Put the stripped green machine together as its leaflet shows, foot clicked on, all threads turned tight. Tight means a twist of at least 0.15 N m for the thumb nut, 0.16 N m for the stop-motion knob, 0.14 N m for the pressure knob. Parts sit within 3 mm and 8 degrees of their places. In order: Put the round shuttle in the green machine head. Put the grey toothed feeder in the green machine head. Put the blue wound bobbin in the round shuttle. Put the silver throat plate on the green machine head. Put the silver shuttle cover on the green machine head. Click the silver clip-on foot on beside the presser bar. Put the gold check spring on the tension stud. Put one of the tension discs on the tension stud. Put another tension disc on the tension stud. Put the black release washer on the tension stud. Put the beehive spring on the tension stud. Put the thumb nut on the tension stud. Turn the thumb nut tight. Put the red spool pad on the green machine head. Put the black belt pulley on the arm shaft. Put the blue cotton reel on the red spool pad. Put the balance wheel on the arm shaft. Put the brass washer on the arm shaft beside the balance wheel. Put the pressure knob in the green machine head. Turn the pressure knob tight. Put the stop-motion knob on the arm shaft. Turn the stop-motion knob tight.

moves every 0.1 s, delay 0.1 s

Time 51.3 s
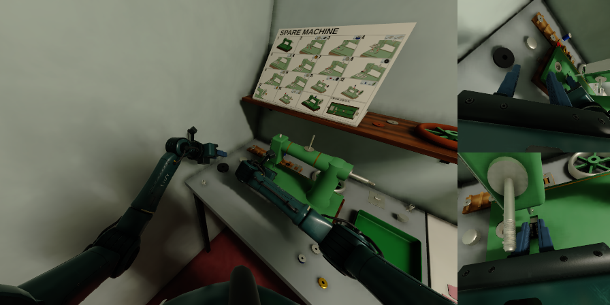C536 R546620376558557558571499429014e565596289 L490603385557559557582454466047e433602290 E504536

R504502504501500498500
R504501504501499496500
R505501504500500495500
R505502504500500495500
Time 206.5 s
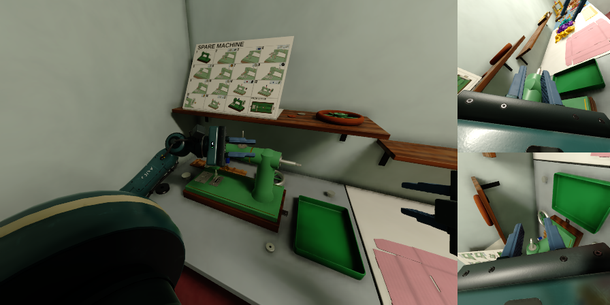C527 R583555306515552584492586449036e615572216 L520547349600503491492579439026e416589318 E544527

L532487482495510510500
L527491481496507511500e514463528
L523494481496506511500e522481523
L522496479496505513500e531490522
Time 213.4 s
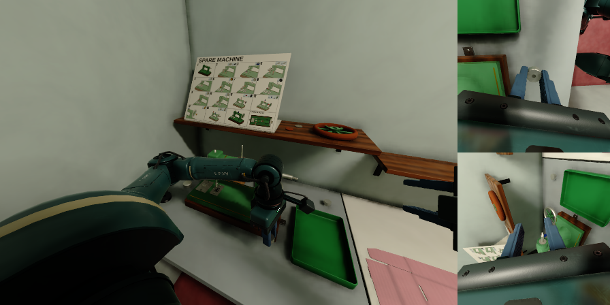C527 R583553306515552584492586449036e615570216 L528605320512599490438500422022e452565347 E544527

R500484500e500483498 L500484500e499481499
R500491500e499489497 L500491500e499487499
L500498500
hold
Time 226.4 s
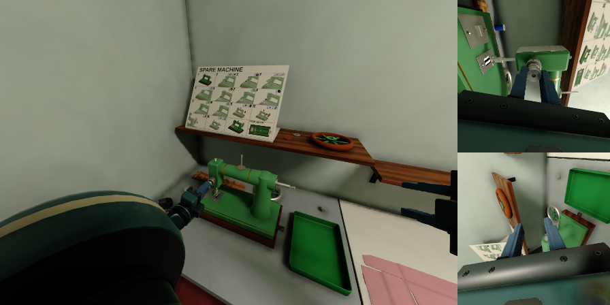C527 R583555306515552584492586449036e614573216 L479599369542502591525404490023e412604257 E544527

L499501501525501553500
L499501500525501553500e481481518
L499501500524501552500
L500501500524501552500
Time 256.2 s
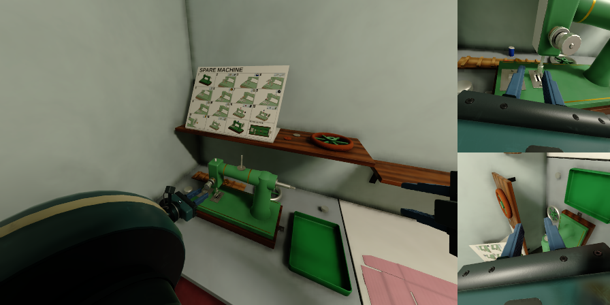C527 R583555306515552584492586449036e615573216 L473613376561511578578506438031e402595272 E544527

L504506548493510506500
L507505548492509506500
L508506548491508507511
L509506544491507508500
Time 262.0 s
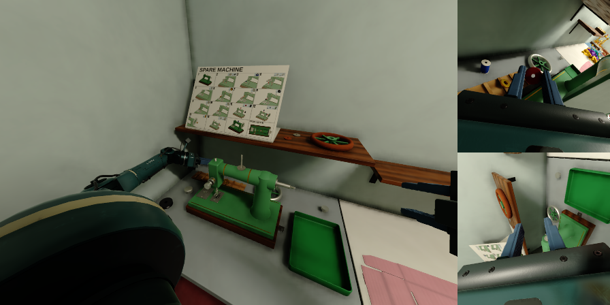C527 R583555306515552584492586449036e615573216 L481596413595524520527471408029e416575329 E544527

L509450476503512486500
L515451472503514489500
L520457469502515492500
L526464464502516495500
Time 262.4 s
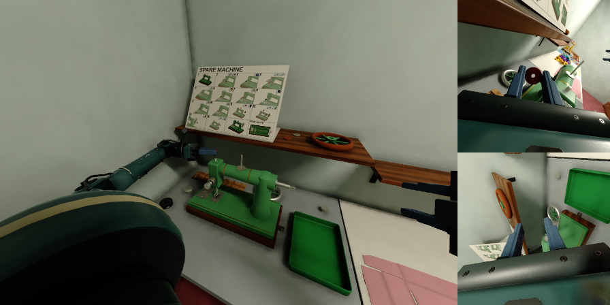C527 R583555306515552584492586449036e615573216 L486576402600506503504472404029e413574327 E544527

L530470462503516498500
L533475461504515501500
L535479464504514504500
L538482468505513509500
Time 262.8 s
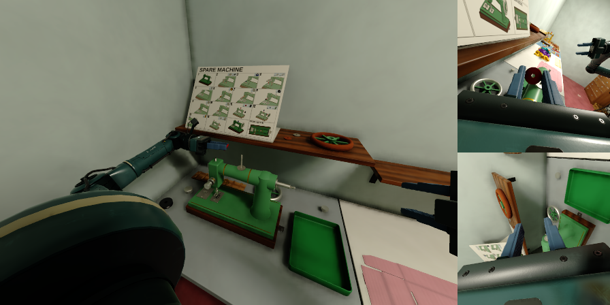C527 R583555306515552584492586449036e615573216 L499564386598505481482477404029e414571328 E544527

L537484475506511513500
L532487484506506516500
L525491491506502518500
L518495495506499519500
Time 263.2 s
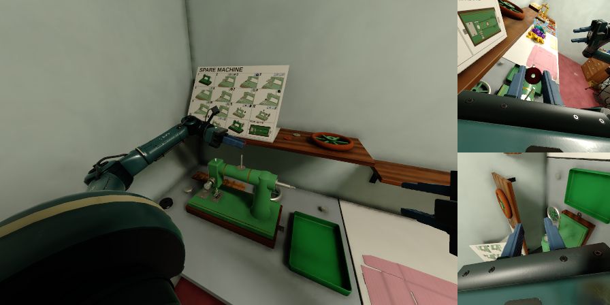C527 R583555306515552584492586449036e614573216 L514557376592526469474479406029e419565335 E544527

L512497498507498518500
L507498499507497518500
L503500498506495518500
L499501498506494518500
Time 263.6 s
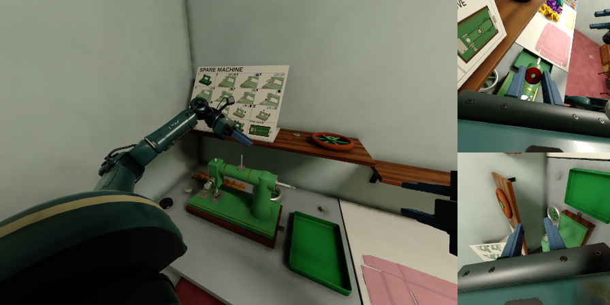C527 R583555306515552584492586449036e614573216 L518556375582552476483482403029e426561340 E544527

L497502498507494518500
L495503499506494517500
L493504499506494517500
L492504498506493517500
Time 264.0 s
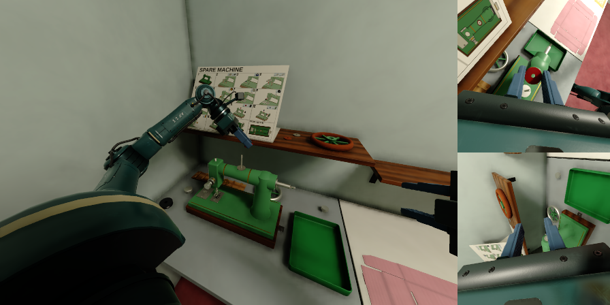C527 R583555306515552584492586449036e614573216 L517557374567573488496487401029e429557342 E544527

L491504497507493517500
L490504498507493516500
L491505499505494514500
L494510499503496509500
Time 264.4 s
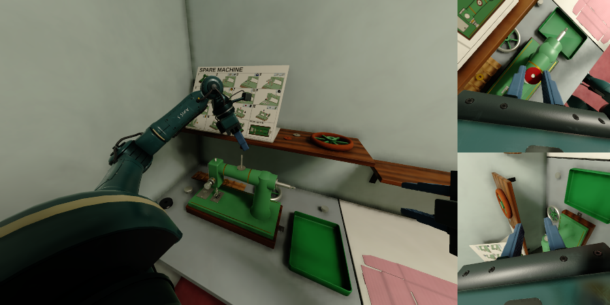C527 R583555306515552584492586449036e614573216 L514559374551586500507496400029e432555344 E544527

L497514499502498505500
L498511499
hold
hold
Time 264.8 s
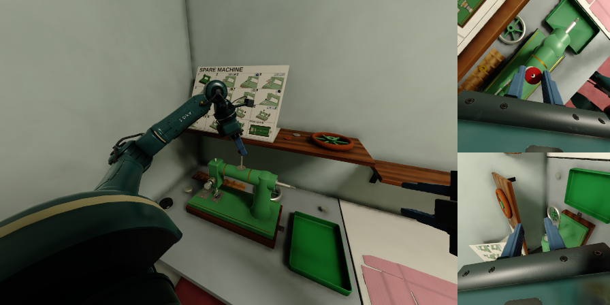C527 R583555306515552584492586449036e615573216 L512563373542590505511500401029e432555344 E544527

hold
L500501500
L500503500
L500505500
L500505500
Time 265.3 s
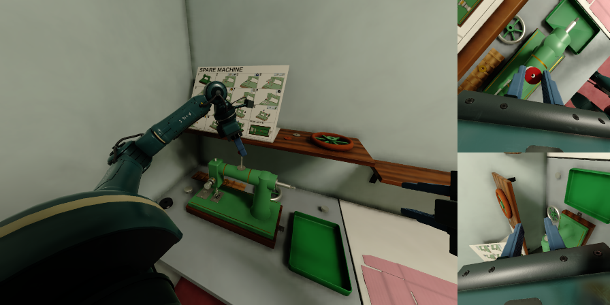C527 R583555306515552584492586449036e615573216 L512564373542590505511500401029e432555344 E544527

L500505500
L500506500
L500506500
L500506500
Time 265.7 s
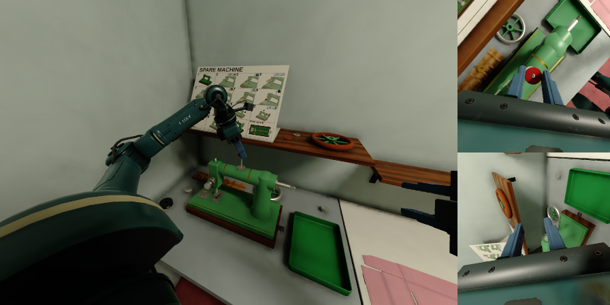C527 R583555306515552584492586449036e615573216 L512566373542590505511500401029e431555343 E544527

L500505500
L500505500
L500506500
L500506500
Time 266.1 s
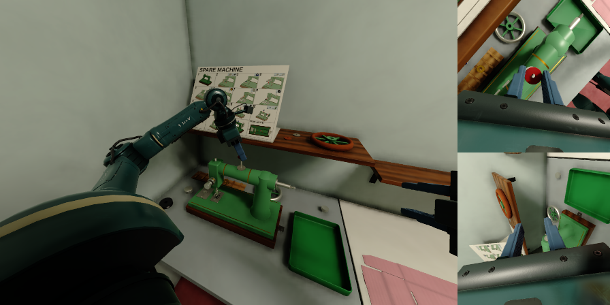C527 R583555306515552584492586449036e615573216 L512569373543590505511500401029e430556343 E544527

L500506500
L501506500
L500506500
L500506500
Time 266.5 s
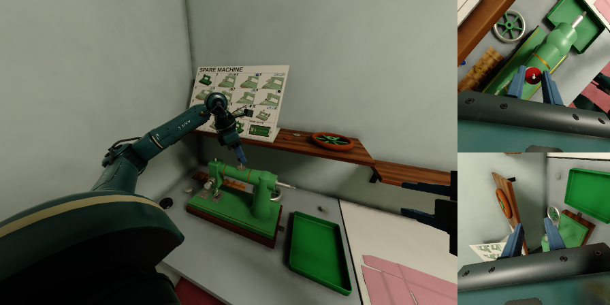C527 R583555306515552584492586449036e615573216 L512571373543590505511500401029e429556342 E544527

L500505500
L500505500
L500506500
L500506500
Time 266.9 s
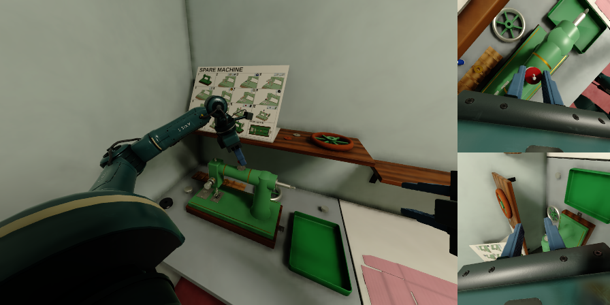C527 R583555306515552584492586449036e615573216 L512573373542590505511500401029e428556342 E544527

L500506500
L500505500
L500505500
L500506500
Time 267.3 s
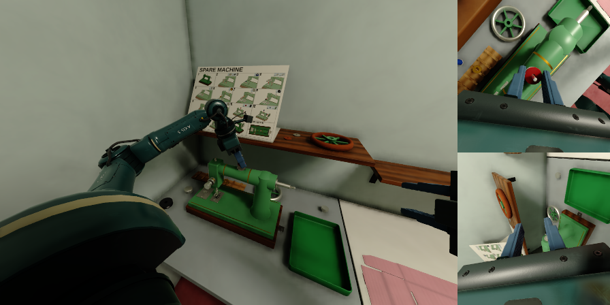C527 R583555306515552584492586449036e615573216 L512576373542590505511500401029e427557341 E544527

L500506500
L500506500
L500504500
hold
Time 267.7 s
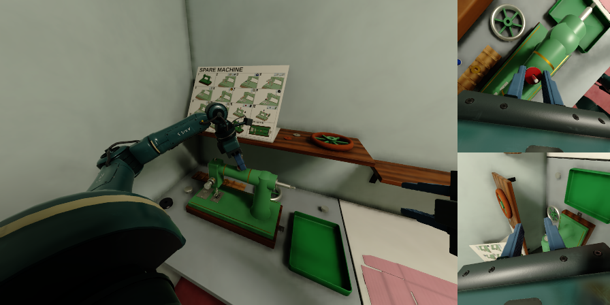C527 R583555306515552584492586449036e615573216 L512578373543590505511500401029e426557341 E544527

hold
L500502500499500501510
L500502500499500501507
L501502499500500500500
hold
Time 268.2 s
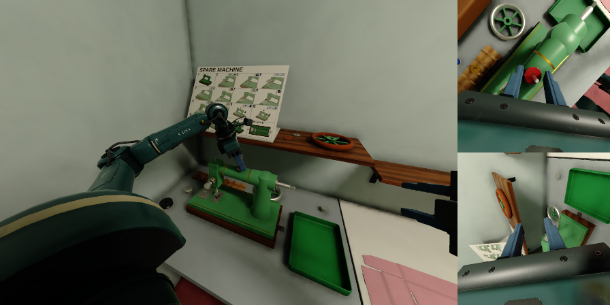C527 R583555306515552584492586449036e615573216 L512579373542591504511500401036e426557341 E544527

L500499500
hold
hold
L496486500
L494472500500500499500
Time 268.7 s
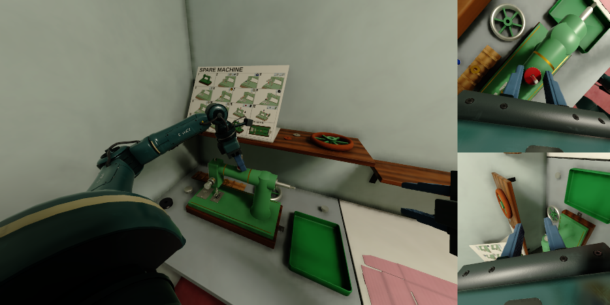C527 R583555306515552584492586449036e615573216 L512579373542590505511500401036e426557341 E544527

L503461503499501494500
L515457507497502488500
L524458510496502483500
L526463510496502482500
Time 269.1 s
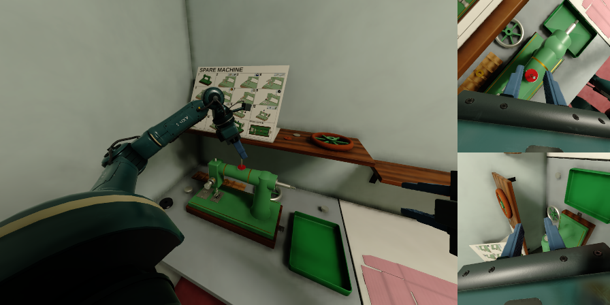C527 R583555306515552584492586449036e615573216 L514564375550586503509497400036e430556343 E544527

L524468509497502481500
L522473509497502481500
L518478508497501481500
L514482507497501481500
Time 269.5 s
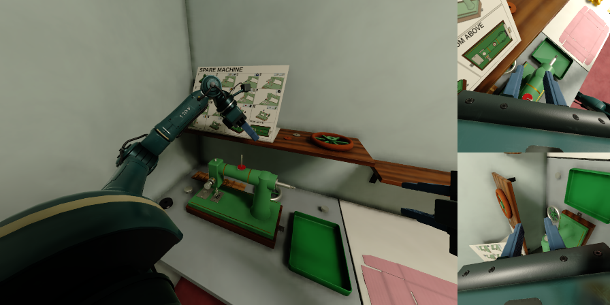C527 R583555306515552584492586449036e615573216 L524550379572570497505491401036e436557345 E544527

L510486507497501480500
L507489506498500480500
L502493505498499481500
L497496504498499481500
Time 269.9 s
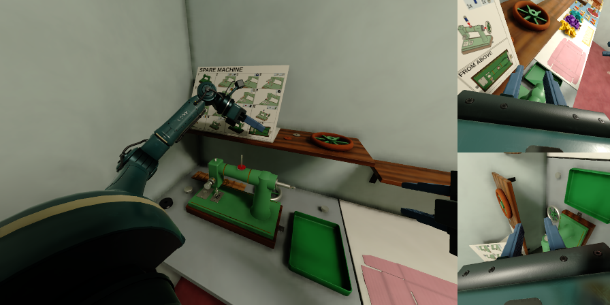C527 R583555306515552584492586449036e614573216 L528543382588547494500486401036e434561344 E544527

L490501503498497481500
L484505502498496482500
L479509502498495487500
L477512501498494491500e475513479
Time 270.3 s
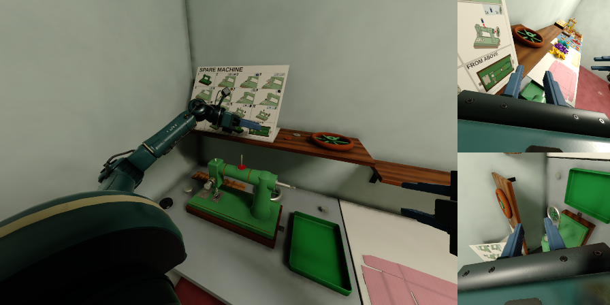C527 R583555306515552584492586449036e615573216 L525543383598521497500484401036e424566337 E544527

L477513500498493493500e485526479
L473517501497491495500e490538475
L463523502496488498500e488539468
L456529501496486501536e483535461
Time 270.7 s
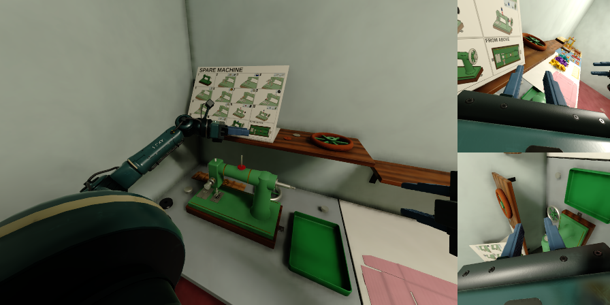C527 R583555306515552584492586449036e614573216 L514549383599510507508481402036e416576328 E544527

L453532500496484503500
L455533500497484505500
L455535500496484506500
L457535500496484507500
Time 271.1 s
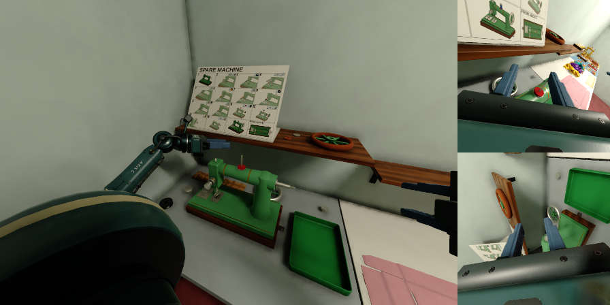C527 R583555306515552584492586449036e615573216 L495561383595514528530477408058e409589310 E544527

L456536499496483508500
L457536499496484508500
L457537499496484508500
L458537499496484508500
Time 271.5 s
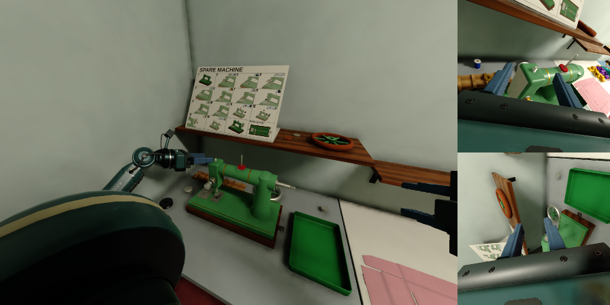C527 R583555306515552584492586449036e615573216 L477576383584525548554476419072e404594293 E544527

L457538499496483508500
L457538499496483509500
L457539499497483509500
L458538499497484509500
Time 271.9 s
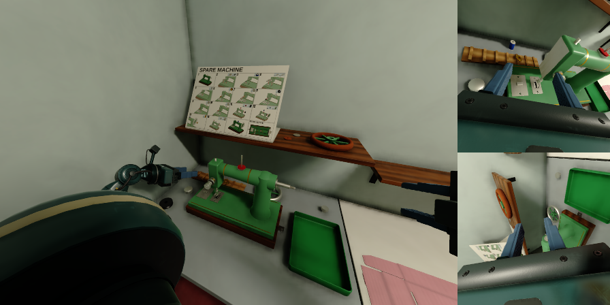C527 R583555306515552584492586449036e615573216 L458592382566538565574480436072e402595277 E544527

L459539500496484509500
L459540500496483509500
L460541500496483509500
L463540501497484509500
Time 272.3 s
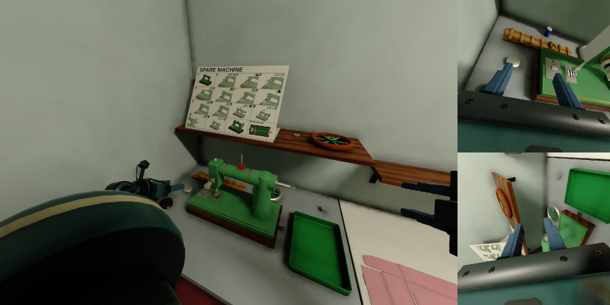C527 R583555306515552584492586449036e615573216 L443607382547547575588486454072e403597267 E544527

L468538503497485508500
L474534504497487507500
L483528505498491505500
L490520504499494503500
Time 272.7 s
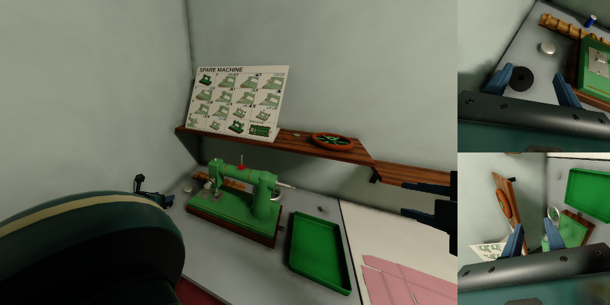C527 R583555306515552584492586449036e615573216 L427625383521556581597497477072e408602263 E544527

L496510502499497502500
hold
hold
hold
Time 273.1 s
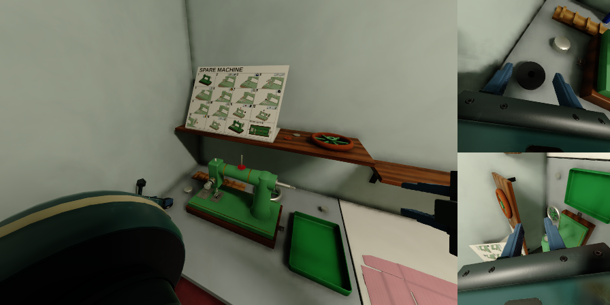C527 R583555306515552584492586449036e615573216 L424630383514557581599500483072e411605264 E544527

hold
L500506504501500500500
L500513507
L500516508
L501514507
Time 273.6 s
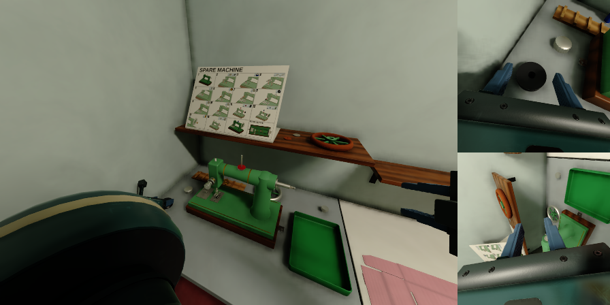C527 R583555306515552584492586449036e615573216 L424633385514557581599500483072e412605265 E544527

L501511506
L501509504
L500505502
hold
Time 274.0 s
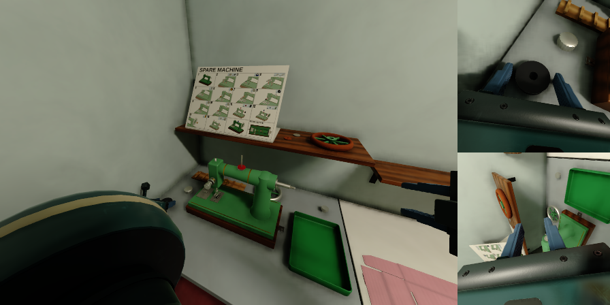C527 R583555306515552584492586449036e615573216 L425637387514557581598500483072e413607267 E544527

hold
L500500500500500499477
hold
hold
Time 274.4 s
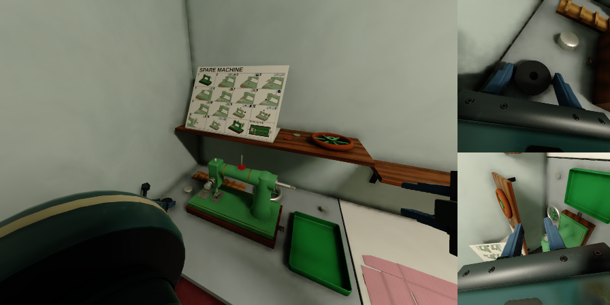C527 R583555306515552584492586449036e615573216 L425638388515556581598499483066e413607267 E544527

hold
hold
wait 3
L500487496501500501500
L501474494503502501500
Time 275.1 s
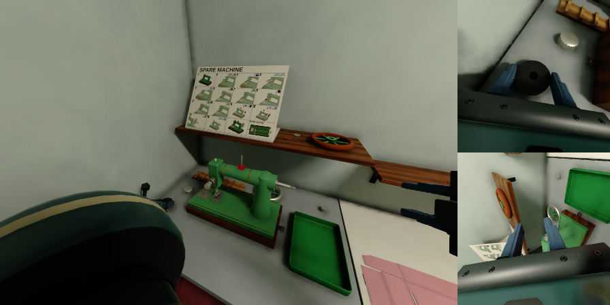C527 R583555306515552584492586449036e615573216 L425638388515556581598499483058e413607267 E544527

L504463496507506502500
L508460500512510503500
L512459502514511504500e481481495
L514458503515512504500e480478498
